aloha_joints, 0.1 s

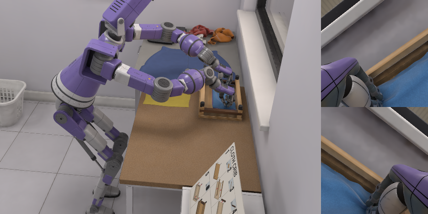R joints 103 16 -78 68 32 -63 60, 716 -34 49, 18 0 -98, 98 -1 18, 0, tips 16 33 124, 23 45 124, 7 46 125, -10 43 56. L joints 114 35 -96 76 46 -48 61, 714 169 50, 18 0 -98, -98 0 -18, 0, tips 15 -32 124, 22 -45 124, 7 -46 125, -10 -43 56. Torso joints 372. Base. Camera 502 -1955 1209, -7 84 -53, 99 10 3
[1.990, 0.619, -1.679, 1.333, 0.805, -0.835, 1.065, 0.00, 0.015, -0.032, 0.124, 0.022, -0.045, 0.124, 0.007, -0.046, 0.125, -0.010, -0.043, 0.056, 1.806, 0.279, -1.356, 1.185, 0.566, -1.092, 1.052, 0.00, 0.016, 0.033, 0.124, 0.023, 0.045, 0.124, 0.007, 0.046, 0.125, -0.010, 0.043, 0.056, 0.372, 0.000, 0.000, 0.000]

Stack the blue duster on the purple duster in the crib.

[1.981, 0.623, -1.676, 1.344, 0.761, -0.826, 1.093, 0.00, 0.016, -0.046, 0.120, 0.021, -0.040, 0.122, 0.005, -0.040, 0.121, -0.010, -0.042, 0.056, 1.799, 0.284, -1.359, 1.197, 0.535, -1.080, 1.074, 0.00, 0.017, 0.049, 0.120, 0.022, 0.041, 0.122, 0.006, 0.041, 0.122, -0.010, 0.043, 0.056, 0.372, 0.000, 0.000, 0.000]
